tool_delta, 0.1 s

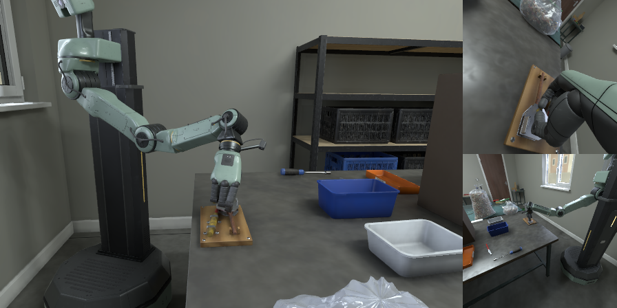R -4 330 758, -8 99 6, -11 5 -99, 0, tips 22 43 129, 24 69 131, 8 53 89, -13 48 80. Base. Camera 361, 0 22 98, 100 -1 0

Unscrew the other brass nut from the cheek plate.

R500500500500499489501t501506496i501493496m500500498r500500498
